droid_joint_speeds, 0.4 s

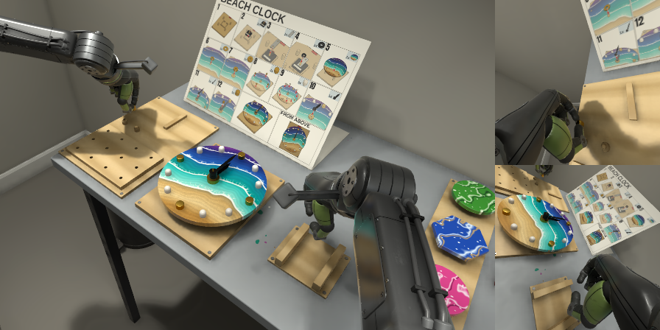R joints 100 41 -99 86 109 -52 -18, 554 -123 77, 0 1 -100, 52 86 0, 7, tips 18 31 106, 18 63 108, 6 44 74, -10 40 66, -22 39 60. L joints 115 71 -121 113 57 -82 94, 469 420 34, -1 1 -100, -65 -76 0, 1, tips 18 -34 106, 19 -57 108, 7 -44 69, -10 -40 62, -21 -40 56. Torso joints 338. Base. Camera 204 -349 571, 48 56 -68, 79 -61 6

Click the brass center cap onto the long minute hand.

[0.00, 0.00, 0.00, -0.01, 0.00, 0.00, 0.00, 0.92, 0.000, 0.000, 0.000, 0.000, 0.000, 0.000, 0.000, 0.000, 0.000, 0.000, 0.000, 0.000, 0.000, 0.000, 0.000, 0.22, -0.35, 0.11, 0.08, 0.34, -0.33, 0.21, 1.00, -0.001, -0.005, -0.003, 0.001, 0.004, -0.003, 0.000, 0.000, -0.011, 0.000, -0.002, -0.007, -0.002, -0.003, -0.009, -0.001, 0.000, 0.000, 0.000]
